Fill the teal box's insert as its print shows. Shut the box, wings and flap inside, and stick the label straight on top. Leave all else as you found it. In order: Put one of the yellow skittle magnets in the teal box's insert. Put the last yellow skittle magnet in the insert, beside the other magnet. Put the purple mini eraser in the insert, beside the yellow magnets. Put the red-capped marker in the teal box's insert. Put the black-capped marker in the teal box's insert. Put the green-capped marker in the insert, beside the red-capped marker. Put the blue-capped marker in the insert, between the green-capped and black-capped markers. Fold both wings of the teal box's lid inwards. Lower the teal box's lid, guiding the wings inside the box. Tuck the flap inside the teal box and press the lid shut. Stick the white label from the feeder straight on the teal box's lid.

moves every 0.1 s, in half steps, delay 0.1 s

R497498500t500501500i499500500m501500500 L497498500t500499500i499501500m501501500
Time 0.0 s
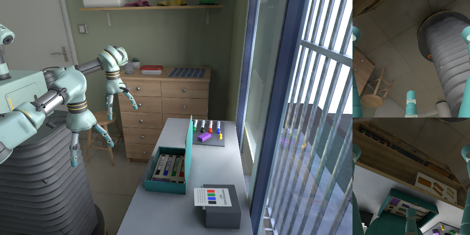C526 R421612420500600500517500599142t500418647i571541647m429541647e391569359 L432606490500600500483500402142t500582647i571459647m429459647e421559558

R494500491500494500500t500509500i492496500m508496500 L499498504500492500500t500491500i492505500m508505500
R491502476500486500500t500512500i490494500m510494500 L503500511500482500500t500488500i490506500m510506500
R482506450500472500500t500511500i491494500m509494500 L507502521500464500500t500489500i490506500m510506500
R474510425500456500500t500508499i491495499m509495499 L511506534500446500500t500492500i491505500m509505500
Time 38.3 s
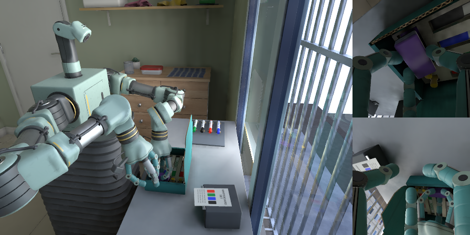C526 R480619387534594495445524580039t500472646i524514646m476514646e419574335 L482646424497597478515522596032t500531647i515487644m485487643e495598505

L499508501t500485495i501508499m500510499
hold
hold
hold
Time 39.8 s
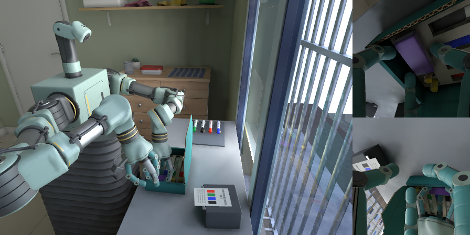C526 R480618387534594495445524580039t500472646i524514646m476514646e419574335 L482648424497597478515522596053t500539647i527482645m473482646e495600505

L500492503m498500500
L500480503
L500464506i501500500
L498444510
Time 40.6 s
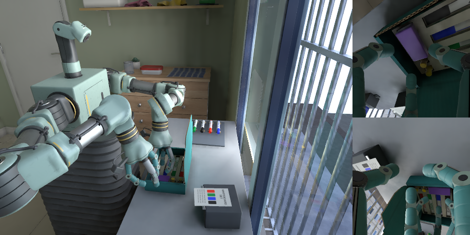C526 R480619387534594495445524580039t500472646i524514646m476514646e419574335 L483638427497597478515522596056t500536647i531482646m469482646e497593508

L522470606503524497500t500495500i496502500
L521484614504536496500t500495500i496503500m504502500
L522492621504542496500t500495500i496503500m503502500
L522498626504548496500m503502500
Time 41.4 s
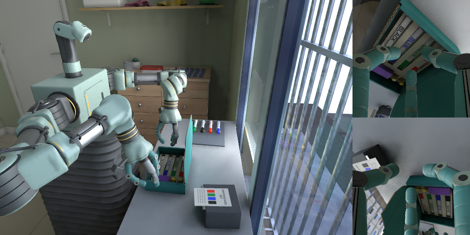C526 R480618387534594495445524580039t500472646i524514646m476514646e419574335 L492632466494598483553517583034t500525646i522488646m478487645e499585542

L526498631506548494500t500502501i502499501m499499501
L532502628506548494500
L542502621504550493500
L553504613504550493500
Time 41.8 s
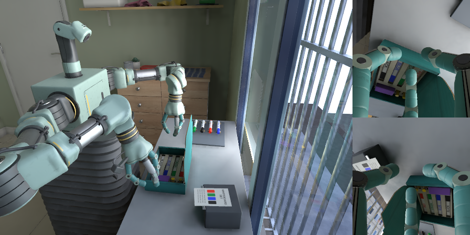C526 R480618387534594495445524580039t500472646i524514646m476514646e419574335 L495632484493599487571514569034t500525646i521488646m478487646e494581561

L566506606504550493500
L578508597504548493500
L588512593506548494500
L595512589504548493500
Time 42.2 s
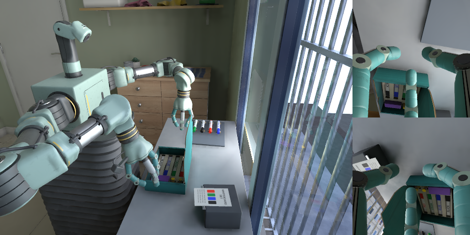C526 R480618387534594495445524580039t500472646i524514646m476514646e419574334 L505633501494599491588509547036t500526646i523487646m478487646e488577574

L598512587504550493500
L599512585504550493500
L600512584504550493500
L600512584504550493500
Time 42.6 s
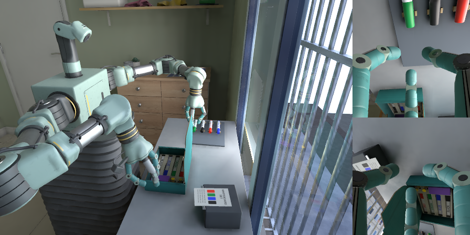C526 R480618387534594495445524580039t500472646i524514646m476514646e419574334 L523636517496600495598505519036t500526646i523487646m478487646e486574578

L598510584504548493500
L591510576504544493500
L578510566504538493500
L559506552504530493500
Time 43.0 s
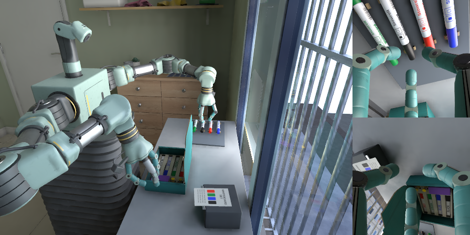C526 R480618387534594495445524580039t500472646i524514646m476514646e419574334 L539638530498600498600502493036t500526646i523487646m478487646e486573577

L539504535503520494500
L519500520503512497500
hold
L500498503
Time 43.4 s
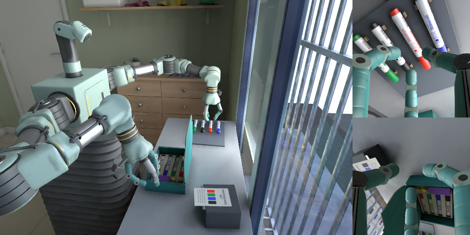C526 R480618387534594495445524580039t500472646i524514646m476514646e419574335 L546639536500600500598500482036t500526646i523487646m478487646e487573575

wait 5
L499498499
hold
hold
L497496500
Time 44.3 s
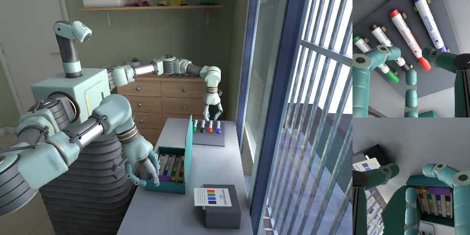C526 R480618387534594495445524580039t500472646i524514646m476514646e419574334 L546639535500600501598500482036t500526646i523487646m478487646e488573575

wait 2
L496510501
L496524501
L494540503
L494548503
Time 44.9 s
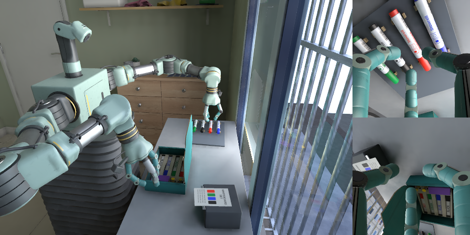C526 R480618387534594495445524580039t500472646i524514646m476514646e419574335 L546641535500600501598500482036t500526646i523487646m478487646e488574575

L496544504
L496538501
L499530501
L497526500
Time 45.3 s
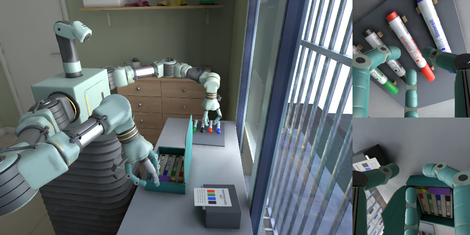C526 R480618387534594495445524580039t500472646i524514646m476514646e419574335 L546648536500600500598500482036t500526646i523487646m478487646e488578575

L497516500
hold
hold
Lt500496500i497502500m503502500
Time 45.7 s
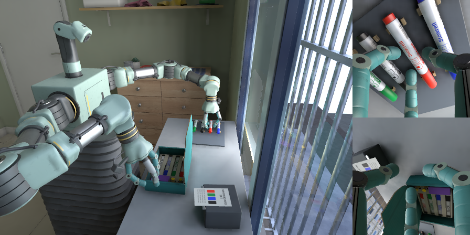C526 R480618387534594495445524580039t500472646i524514646m476514646e419574335 L546652536500600500598500482036t500526646i523487646m478487646e488580575

Li496502500
Lt500495500i496502500m503502500
Lt500495500i496502500m504502500
L499498501t500495500i496502500m503502500
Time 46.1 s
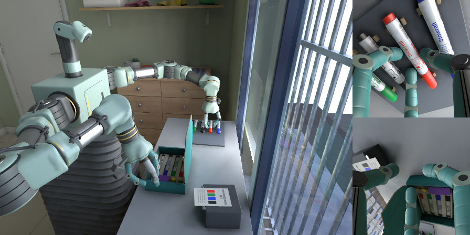C526 R480618387534594495445524580039t500472646i524514646m476514646e419574335 L546652536500600500598500482029t500522646i520489646m480488646e488580575

Lt500501500i496502500m504502500
Li496502500m504502500
Li496503500m504502500
Li496503500m504503500
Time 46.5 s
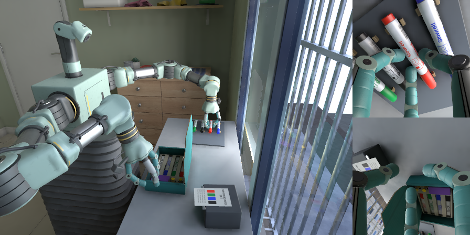C526 R480618387534594495445524580039t500472646i524514646m476514646e419574334 L546652536500600500598500482023t500522647i516490647m484490646e488580575

Li496503500m504503500
Li495503500m504503500
Li495503500m504503500
Li495503500m505503500
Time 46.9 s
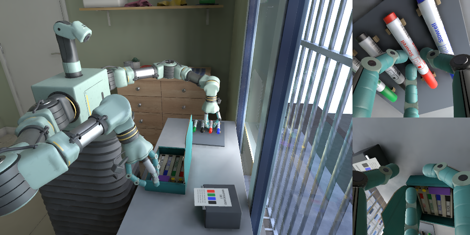C526 R480618387534594495445524580039t500472646i524514646m476514646e419574335 L546652536500600500598500482018t500523647i512493647m488493647e488580575

Li494504499m505503500
Li494504499m505503500
Li498502499m506504499
Lt500495498i496504497m504503497
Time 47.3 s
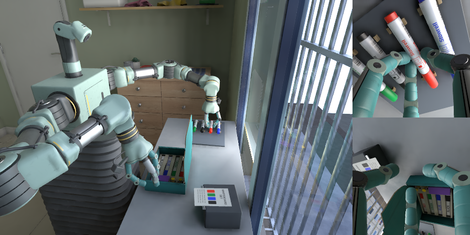C526 R480618387534594495445524580039t500472646i524514646m476514646e419574335 L546652536500600500598500482012t500524647i507495648m492494648e488580575

Lt500492497i493506495m507505495
Lm506505495
Li492506495m507505495
hold
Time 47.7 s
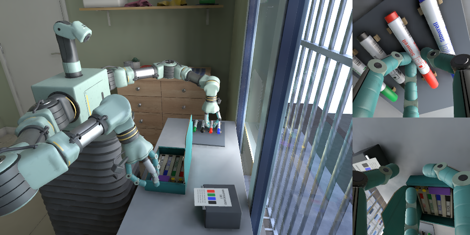C526 R480618387534594495445524580039t500472646i524514646m476514646e419574335 L546652536500600500598500482010t500523647i506495647m494495647e488580575

hold
L497480500
L497460500
L490430496
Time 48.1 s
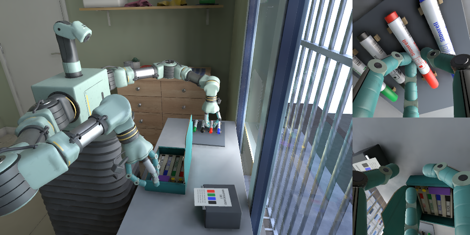C526 R480618387534594495445524580039t500472646i524514646m476514646e419574335 L546652536500600500598500482010t500523647i506496647m494496646e488580575

L480410488499500499500
L452416468499500493500
L423436449497500486500
L398464432496500482500
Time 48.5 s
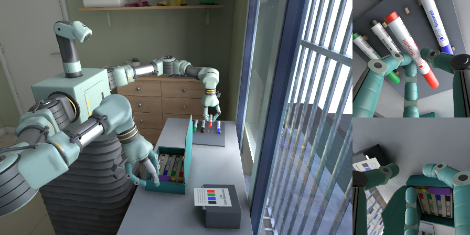C526 R480618387534594495445524580039t500472646i524514646m476514646e419574334 L543640534501600500598499482010t500523647i506496647m494496646e486574577

L388480425496500479500
L384492420495500480500
L383496419495500480500
L383498419496498482500
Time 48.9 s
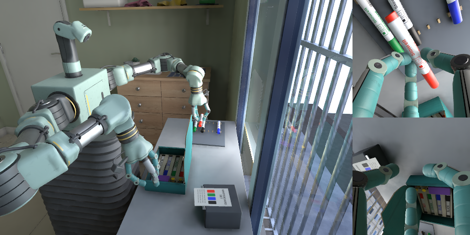C526 R480618387534594495445524580039t500472646i524514646m476514646e419574334 L529635524511599499598489482010t500523647i506496647m494496646e482572583

L383498419496498482500
L387496415496498479500
L394498408496500479500
L406498397496500479500
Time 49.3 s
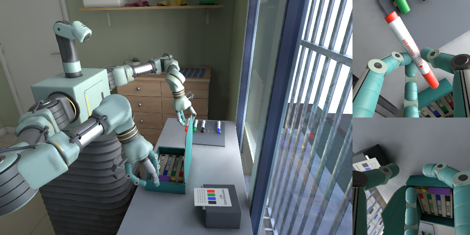C526 R480618387534594495445524580039t500472646i524514646m476514646e419574335 L509635509523597497596476483010t500523647i506496647m494496646e484573580

L420498385495500480500
L437498377495500480500
L453498370495500480500
L464498368495500480500
